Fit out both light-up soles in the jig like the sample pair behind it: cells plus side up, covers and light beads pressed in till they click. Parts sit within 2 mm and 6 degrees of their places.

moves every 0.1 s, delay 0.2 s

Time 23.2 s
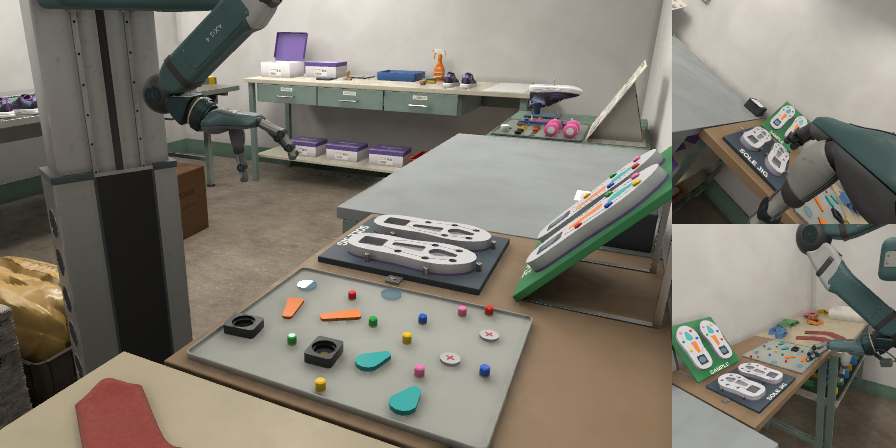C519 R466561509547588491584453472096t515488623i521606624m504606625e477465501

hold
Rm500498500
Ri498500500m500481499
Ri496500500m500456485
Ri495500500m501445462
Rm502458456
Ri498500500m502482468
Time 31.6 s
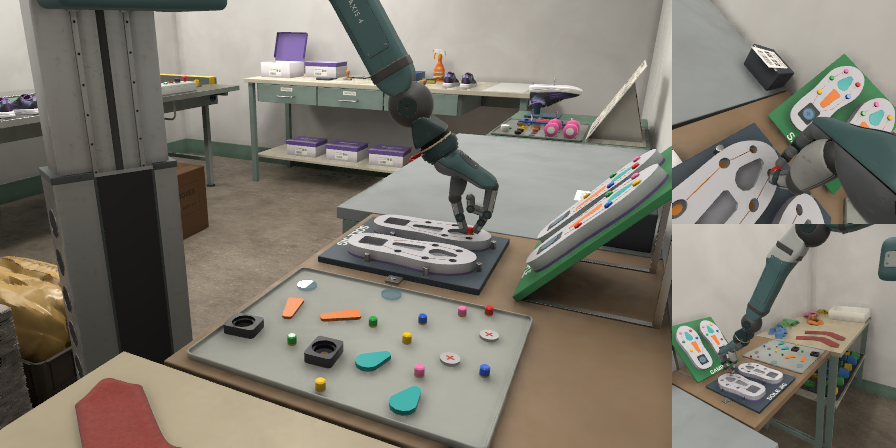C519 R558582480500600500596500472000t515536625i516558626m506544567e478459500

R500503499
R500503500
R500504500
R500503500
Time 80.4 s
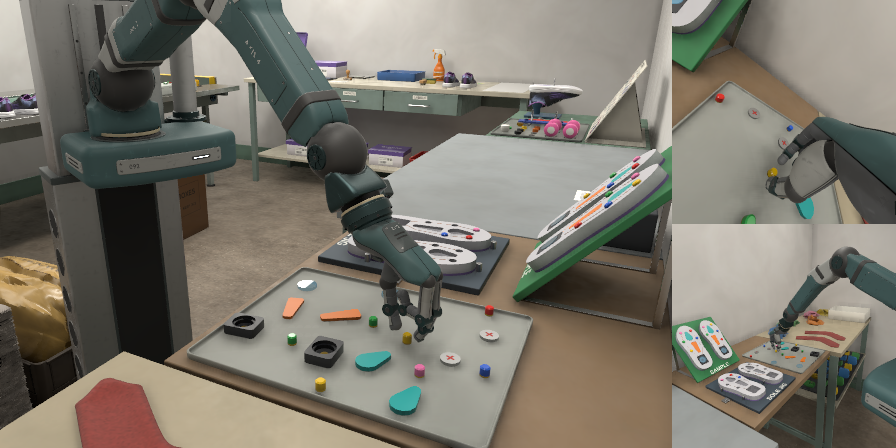C519 R522590405500600500571500430010t515528624i515564626m507543574e450482471

Rt500504500i501495500
Rt500504500i501495500
Rt500504500i500495500
Rt500500499i500499500
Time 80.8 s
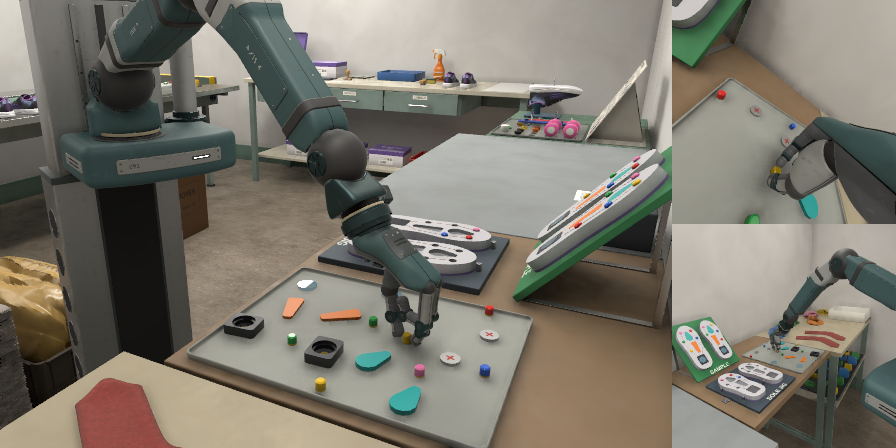C519 R522590405500600500571500430003t515533624i516558626m507543574e450483471

R500498500t500504499i500496498m500500499
R500489501i501495498m500500497
R501479505500499500500t501506499i501495498
R504474520500497500500m500500497
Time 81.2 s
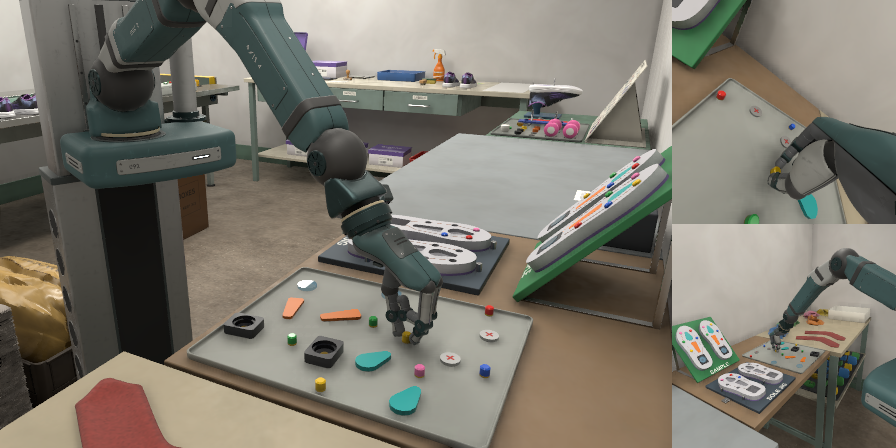C519 R522589405500600500571500430001t515533624i516557625m507543573e449482471

R508478536500495500500m500500497
R511486548500493500500m500500497
R513495554500491500500m500500497
R514499556500491500500
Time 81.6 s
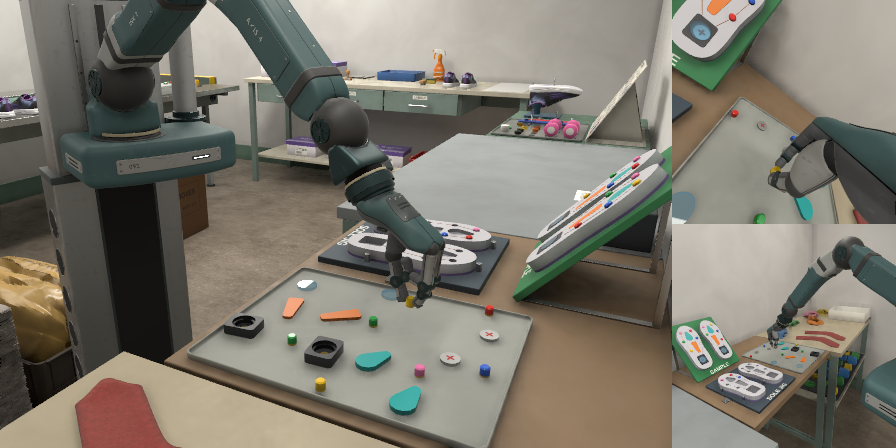C519 R524580418500600500575500434001t515534624i516557625m507543569e448473479

R514500557501491500500
R514500558501490501500
R514500558500490500500
R514501558500490500500
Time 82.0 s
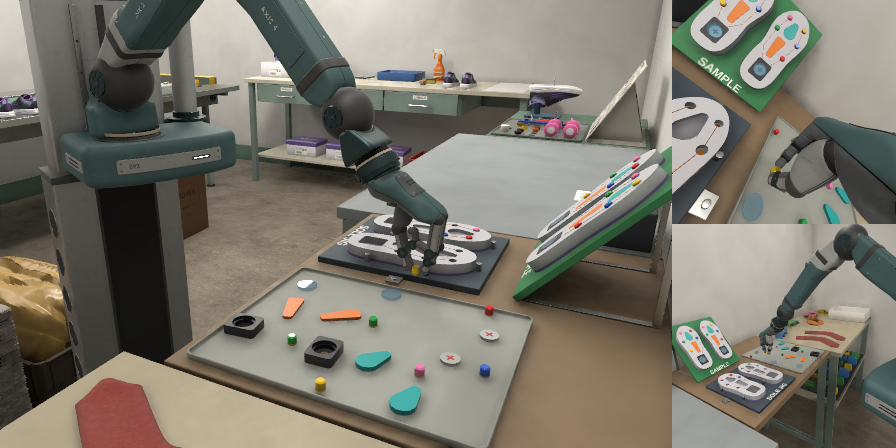C519 R530580440500600500584500445001t515534624i516557625m507543567e450467488

R514500558500490500500
R514500558501489501500
R515499558500489500500
R514500558500489500500
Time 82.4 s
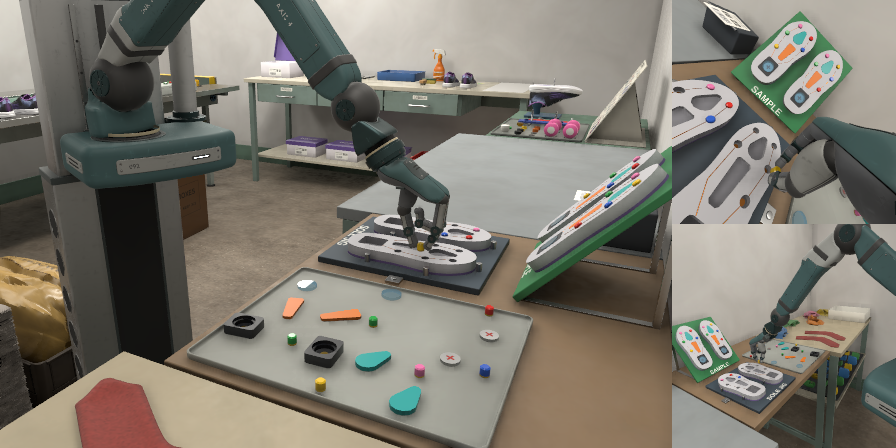C519 R535580463500600500591500458001t515534624i516557625m507543567e452464498

R514500558501489500500
R514500558501489500500
R513501556501490500500
R511503547500491500500
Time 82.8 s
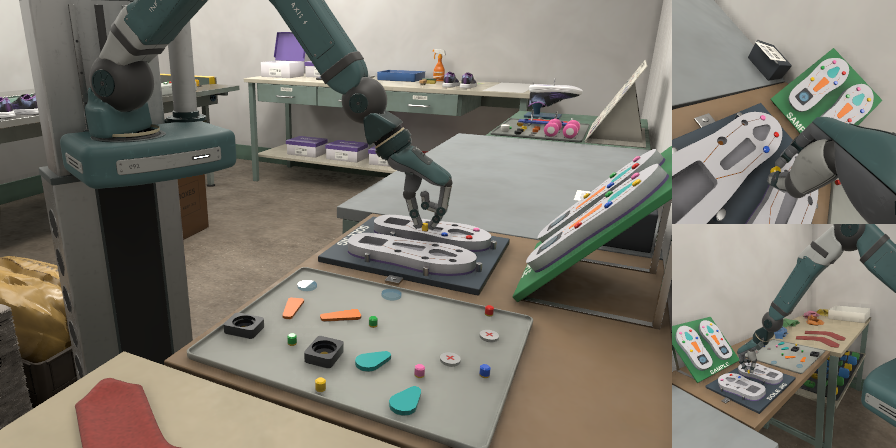C519 R540580486500600500596500473001t515534624i516557625m507543567e454463507

R508505535500493500500
R505504520
hold
hold
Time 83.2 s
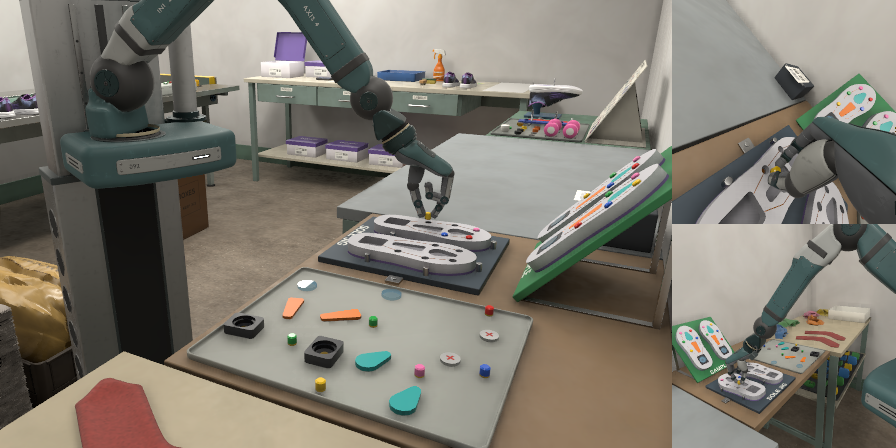C519 R543582501500600500598500483001t515534624i516557625m507543567e456464513

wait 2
R500501500
R500503500
R500504500500500500500
R500504500
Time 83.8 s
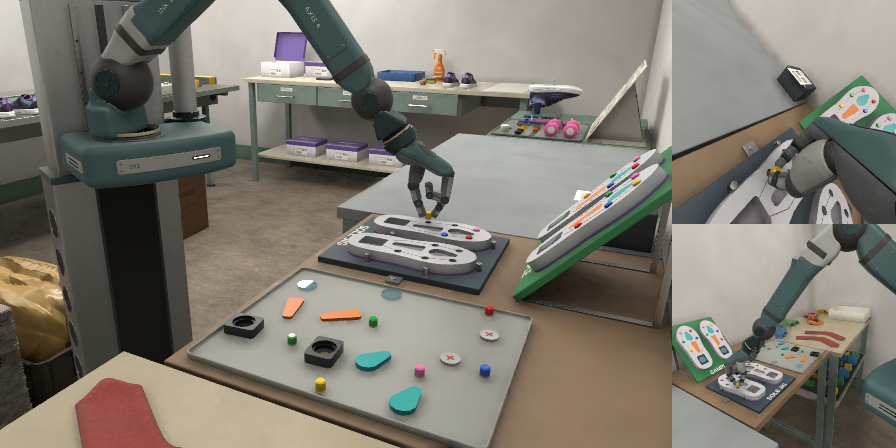C519 R543582501500600500598500483001t515534624i516557625m507543567e456464513

R500504500
R500504500
hold
hold
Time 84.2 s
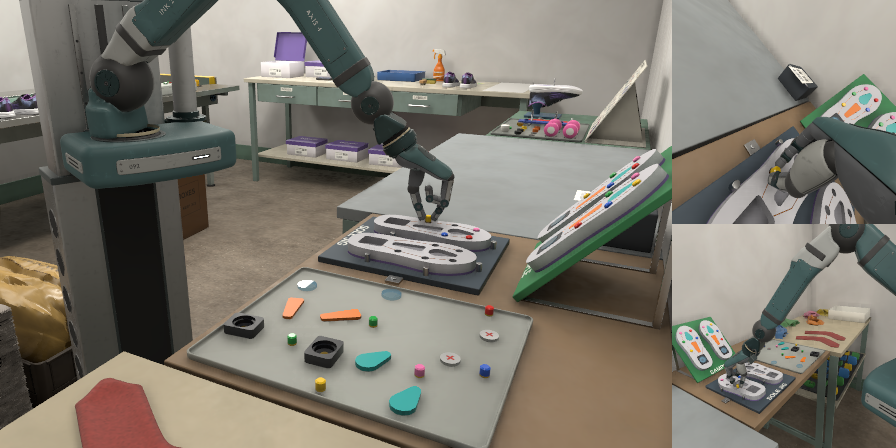C519 R544584501500600500598500483001t515534624i516557625m507543567e457465513

hold
Rt500503499i500498499
Rt500499500i500499500
Rt500498500i500502500
Rt500497500i500502500
hold
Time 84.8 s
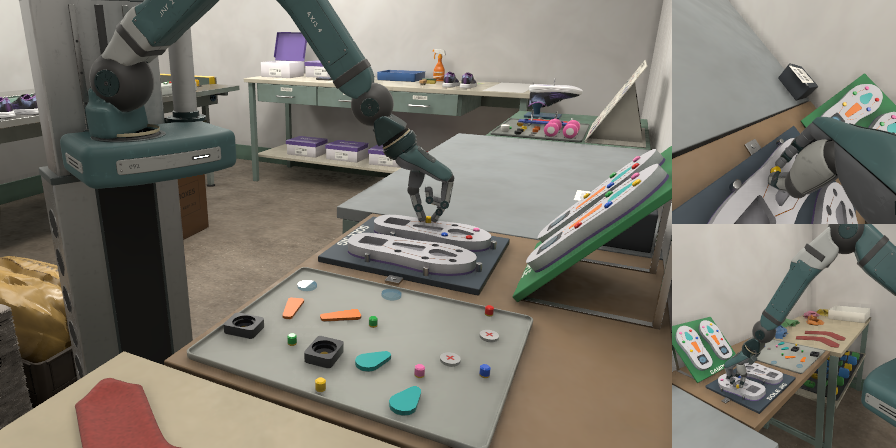C519 R544584501500600500598500483002t515533624i516557625m507543567e457465513

Ri500502500
hold
hold
R500498500
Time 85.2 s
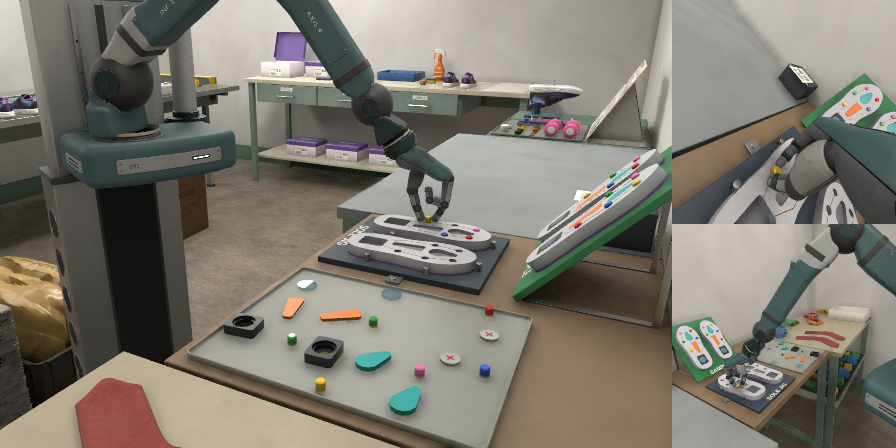C519 R544584501500600500598500483004t515531624i516559625m507543567e457465513

R500495500
R500494500t500500501i499502500m500500502
R500496500t500501500m500501503
Rm500501504
